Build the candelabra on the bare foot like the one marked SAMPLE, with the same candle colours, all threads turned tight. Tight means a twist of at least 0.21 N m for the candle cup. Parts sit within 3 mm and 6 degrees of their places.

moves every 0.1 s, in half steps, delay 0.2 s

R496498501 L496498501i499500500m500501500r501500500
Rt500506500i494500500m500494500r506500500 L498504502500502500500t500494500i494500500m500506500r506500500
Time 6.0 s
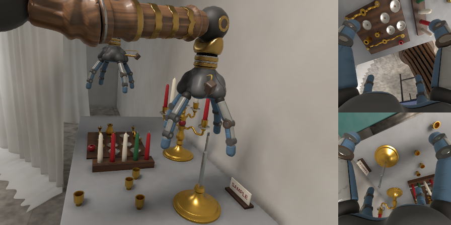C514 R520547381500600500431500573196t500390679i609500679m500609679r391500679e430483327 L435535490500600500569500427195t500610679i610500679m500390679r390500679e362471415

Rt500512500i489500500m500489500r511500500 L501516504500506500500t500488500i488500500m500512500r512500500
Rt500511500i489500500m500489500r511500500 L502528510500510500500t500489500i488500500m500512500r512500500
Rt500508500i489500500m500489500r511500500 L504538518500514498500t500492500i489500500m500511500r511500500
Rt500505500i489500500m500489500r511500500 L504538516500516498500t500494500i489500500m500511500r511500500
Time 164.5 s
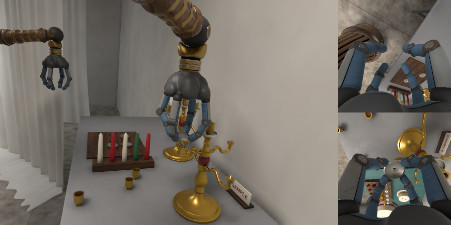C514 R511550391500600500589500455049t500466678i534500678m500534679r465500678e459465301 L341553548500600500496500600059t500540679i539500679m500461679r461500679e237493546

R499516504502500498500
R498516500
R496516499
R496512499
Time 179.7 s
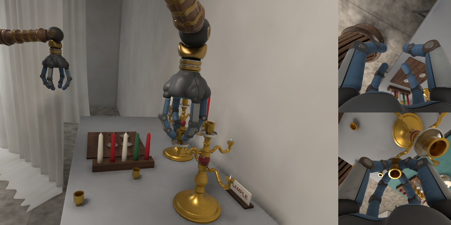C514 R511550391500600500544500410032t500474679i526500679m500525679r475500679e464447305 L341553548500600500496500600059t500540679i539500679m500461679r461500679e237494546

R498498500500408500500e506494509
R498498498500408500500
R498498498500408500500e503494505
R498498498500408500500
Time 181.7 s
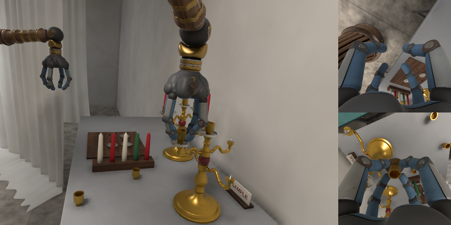C514 R512550391499600500423500564039t500471679i529500679m500529679r471500679e465441306 L341553548500600500496500600059t500540679i539500679m500461679r461500679e237494546

R498498498500408500500
R498498500500408500500e503498503
R498498498500408500500e503494505
R498496500502408500500
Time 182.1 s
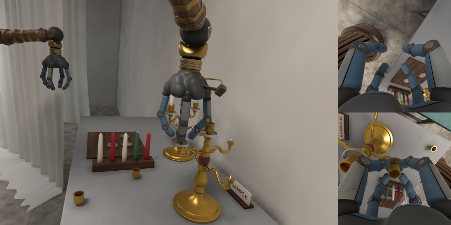C514 R512550391499600500400499498039t500471679i529500679m500529679r471500679e465441306 L341553548500600500496500600059t500540679i539500679m500461679r461500679e237493546

R498498500502410500500e503500505
R498498498500422500500
R498498498500456500500
R498498498500486500500
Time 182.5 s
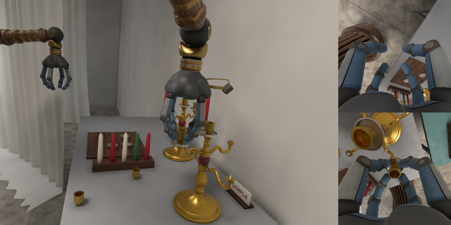C514 R512550391500600500424500435039t500471679i529500679m500529679r471500679e465440307 L341553548500600500496500600059t500540679i539500679m500461679r461500679e237493546

hold
hold
R498498500500504498500t500504500i495500500m500496500r504500500
R496498501500506498500t500506500i494500500m500495500r505500500
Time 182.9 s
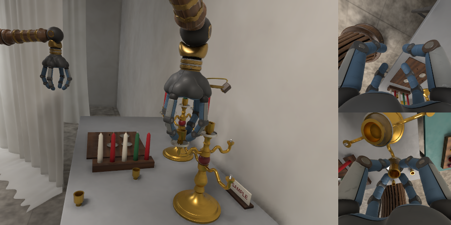C514 R512550391499600500433499425039t500471679i529500679m500529679r471500679e465440307 L341553548500600500496500600059t500540679i539500679m500461679r461500679e237493546

R496498499500508500500i494500500m500494500r505500500
R498498498500518500500t500506500i493500500m500494500r506500500
R498498500500548500500t500501500i493500500m500494500r506500500e503502503
R498500500500578500500t500502499i497500498m500497499r502500499e503502503
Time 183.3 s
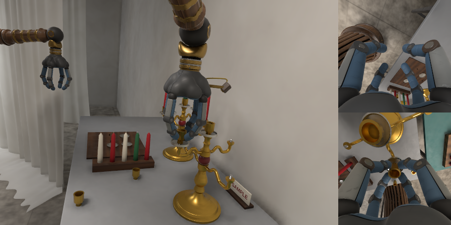C514 R512550391500600500429500430028t500476679i523500680m500524679r475500679e465440307 L341553548500600500496500600059t500540679i539500679m500461679r461500679e237493546

R498500500500592500500t500505497i491500495m499492496r507500496e503502503
R498500500500594500500t500510495i486501491m499487492r513499492
R498498500500594500500t500511495i483501491m499484491r516499492e503504503
R498498500500594500500r515499492
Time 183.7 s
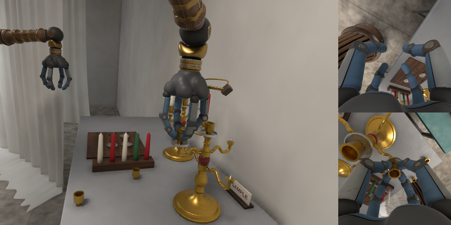C514 R512550391500600500402500481025t500477679i522500680m501522680r477500679e465440307 L341553547500600500496500600059t500540679i539500679m500461679r461500679e237493546

R496498501500592498500e503500505
R496496501500592498500
R498496500500594500500e503504503
R498498500500594500500
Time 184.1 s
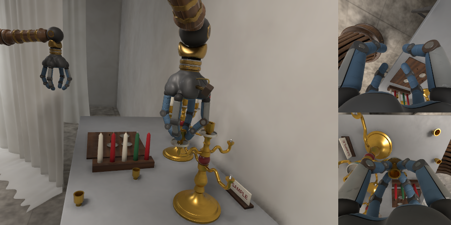C514 R511550391500600500414500551024t500478679i521500679m501522679r478500679e465441307 L341553547500600500496500600059t500540679i539500679m500461679r461500679e237494546

R498498500500594500500e503504503
R498496500502594500500
R498498500500594500500e503506503
R498498500500594500500
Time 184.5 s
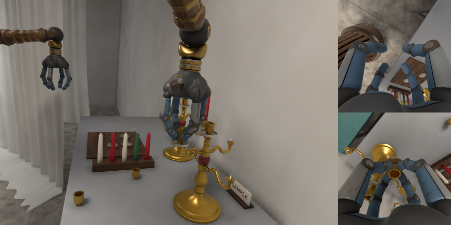C514 R511550391500600500470500595024t500478679i521500679m501522679r478500679e465442306 L341553547500600500496500600059t500540679i539500679m500461679r461500679e237494546

R498498500500592500500e503504503
R498498500500592500500
R498498500500594500500i484502491m498485492r514498492e503504503
R498498500500594500500
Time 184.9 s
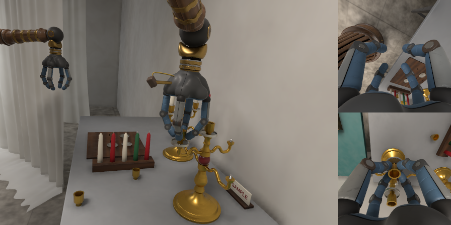C514 R511550392500600500540500592024t500478679i521500679m501522679r478500679e465443306 L341553547500600500496500600059t500540679i539500679m500461679r461500679e237493546

R496498501500594498500e500506500
R498496500500594498500
R498496500500594500500e503506503
R498498500502594500500t500510494i486501492m500485492
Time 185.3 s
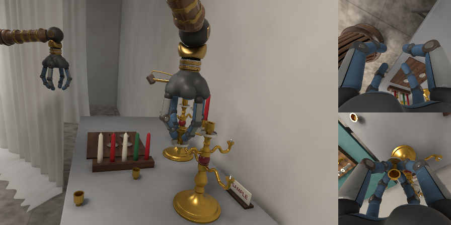C514 R511550392500600500591500541024t500478679i521501679m499522679r477499679e465444306 L341553547500600500496500600059t500540679i539500679m500461679r461500679e237494546

R496498501502592500500e500506500
R496496501500592500500
R496496501500594500500e503508505
R496496501500594500500
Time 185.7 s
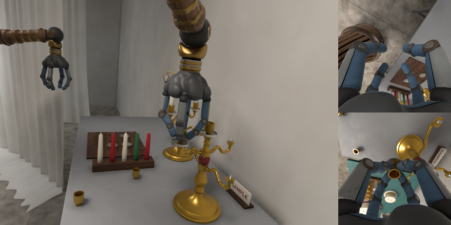C514 R512551392500600500596500471024t500478678i521501679m500522679r477500678e464445305 L341553547500600500496500600059t500540679i539500679m500461679r461500679e237494546

R494496501500594500500e503506503
R494496501500594500500
R494498501500592498500e503508503
R494496501500592498500
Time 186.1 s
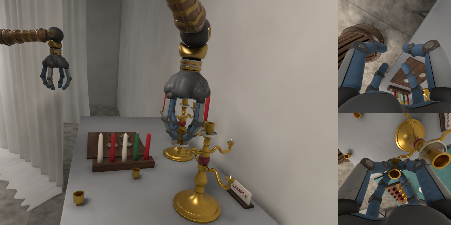C514 R512550392499600500552500415024t500479678i521501679m500522679r477500678e464446305 L341553547500600500496500600059t500540679i539500679m500461679r461500679e237494546

R495496503500582500500e503508503
R495496503502546500500
hold
R495496503500500500500t500509496i485500493m500484492r514499493
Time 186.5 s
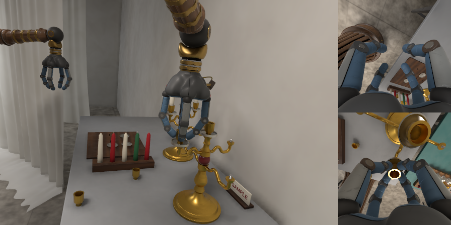C514 R512551392500600500491500400024t500479678i521501679m500522679r477500678e464448305 L341553547500600500496500600059t500540679i539500679m500461679r461500679e237494546

hold
Rt500506497i490500495m500489495r510500496
R495496503500494500500t500501499i498500499m500497499r502500499
R494498501500488500500t500499500i501500500m500501500r499500500
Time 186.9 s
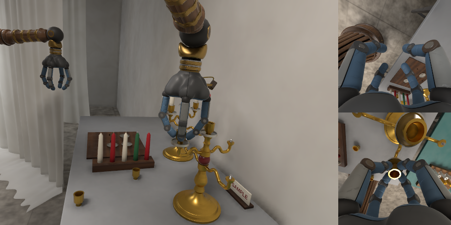C514 R512551392500600500489500401024t500479678i521501679m500522679r477500678e464448305 L341553547500600500496500600059t500540679i539500679m500461679r461500679e237494546

R496498501500480500500t500499500r498500500
R496498501500464500500t500498499i501500499m500501499
R496498501500436500500t500497499i502500499m500502499r497500499e505494505
R498498500502416500500t500495500i506499499m500505499r496500500
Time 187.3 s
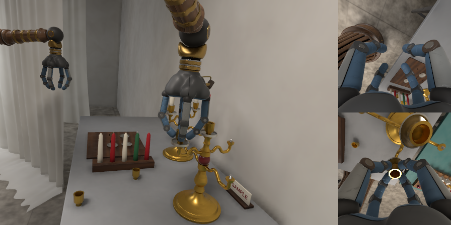C514 R511550392500600499501499400028t500477679i524501680m500525680r476500679e464448305 L341553548500600500496500600059t500540679i539500679m500461679r461500679e237494546

R498498500500408502500i506498499e503490503
R498500498500408500500t500497501i504499500r497500501
R498498498500408500500m500501500e503494503
R497498497500408500500
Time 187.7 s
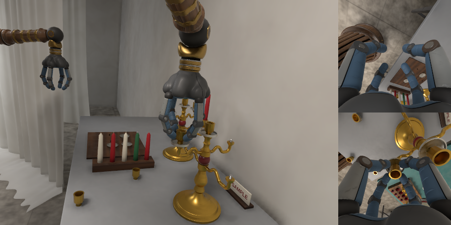C514 R511550392500600500560500420038t500472678i529500678m500529679r472500678e464447305 L341553547500600500496500600059t500540679i539500679m500461679r461500679e237494546

R500496498500410500500i499500500e506492509
R498498498500410500500
R498498500500408500500e503496505
R498500498500408500500e503494505
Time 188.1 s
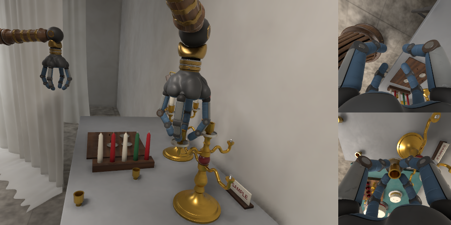C514 R512550392500600500598500479039t500471679i530500679m500530679r471500679e464445305 L341553548500600500496500600059t500540679i539500679m500461679r461500679e237493546

R498496500500408500500
R498494498500408500500e506494509
R498500498500408500500
R500500498500410500500e506496509
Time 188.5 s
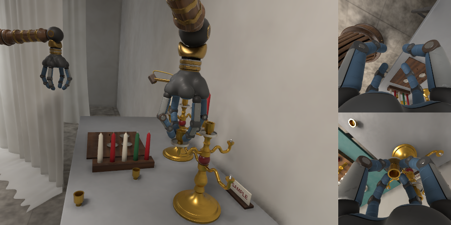C514 R511550392500600500588500548039t500471679i529500679m500530679r471500679e464444306 L341553548500600500496500600059t500540679i539500679m500461679r461500679e237494546

R498500498500410500500
R498496498500408500500e503496505
R496498499500408500500
R498498498500408500500e503498505
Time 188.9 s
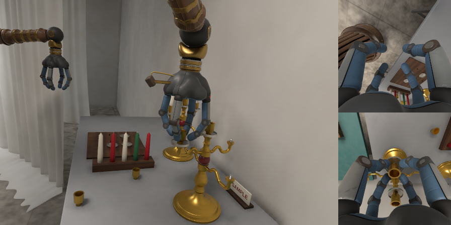C514 R512550392500600500535500594039t500471679i529500679m500530679r471500679e465443306 L341553548500600500496500600059t500540679i539500679m500461679r461500679e237493546

R498498498500408500500
R498498498500410500500e503492505
R498496498500410500500
R498496500500408500500e503498503
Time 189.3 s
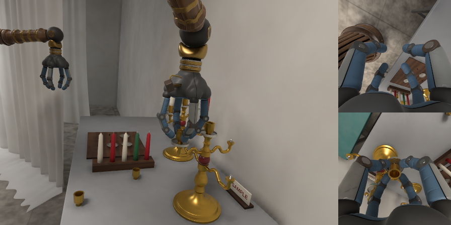C514 R511551392499600500465500594039t500471679i529500679m500530679r471500679e465442306 L341553548500600500496500600059t500540679i539500679m500461679r461500679e237494546

R498498500502408500500e503494505
R498500498502408500500
R498498498500408498500
R498496498500408498500e503498503
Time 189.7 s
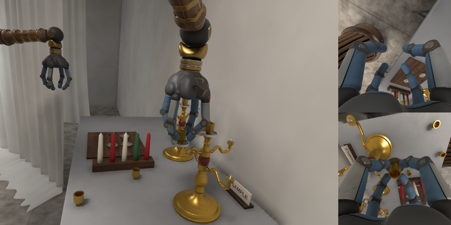C514 R512551391499600500413499549039t500471679i529500679m500530679r471500679e465441307 L341553548500600500496500600059t500540679i539500679m500461679r461500679e237494546

R498498500500410500500
R498498500500410500500e503496505
R498500498500408500500
R498498498500408500500e503500503
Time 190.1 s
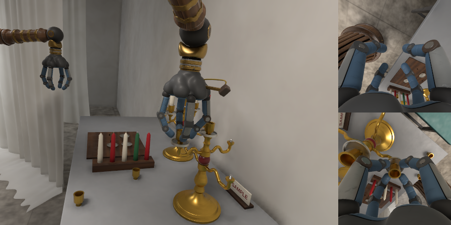C514 R512550392500600500402500480039t500471679i529500679m500530679r471500679e465440307 L341553547500600500496500600059t500540679i539500679m500461679r461500679e237493546

R498496498500426500500
R498498498500464500500
hold
hold
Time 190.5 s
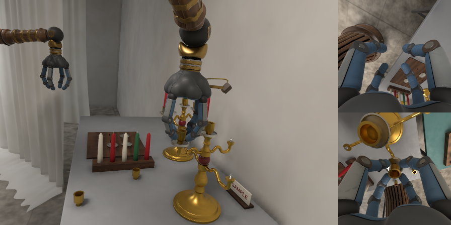C514 R512550391500600500431500428039t500471679i529500679m500530679r471500679e465440307 L341553547500600500496500600059t500540679i539500679m500461679r461500679e237493546

Rt500502500i498500500m500498500r502500500
R498498500500504500500t500505500i496500500m500495500r505500500
R498498500500510500500i496500500
R496498499500518500500t500505500i495500500m500495500r505500500e503498505
R496498499500548500500t500505500i495500500m500495500r505500500
